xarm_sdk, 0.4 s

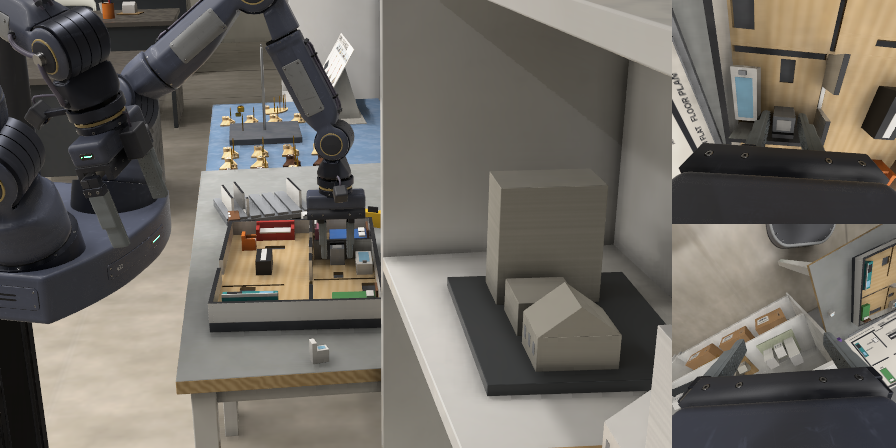R 369 -370 339, 19 21 -96, 0 98 21, 110. L 455 275 50, 0 0 -100, -96 -27 0, 38. Base. Camera 888 -1392 709, -24 91 -33, 97 25 -2
right.set_servo_cartesian([368.8, -370.3, 338.6, 167.7, 10.7, 177.8])
right.set_gripper_position(850)
left.set_servo_cartesian([454.6, 275.5, 50.2, -179.9, -0.2, -74.6])
left.set_gripper_position(296)
base.move(0.0, 0.0, 0.0)

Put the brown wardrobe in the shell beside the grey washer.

right.set_servo_cartesian([368.8, -370.2, 338.6, 167.8, 10.7, 177.8])
left.set_servo_cartesian([446.9, 280.2, 94.2, -179.9, -0.1, -76.6])
base.move(-0.2, -0.1, 0.0)
